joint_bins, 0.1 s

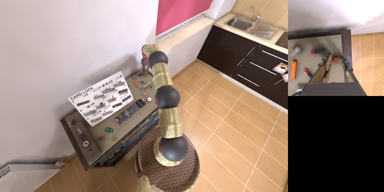R joints 21 59 14 49 0 59 -30, 777 -283 39, 0 0 -100, 16 -99 0, 29. Torso joints 253. Base. Camera 42 153 901, 47 -26 -85, -49 -87 0

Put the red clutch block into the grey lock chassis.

128 128 128 128 128 128 128 14 128 128 128 128
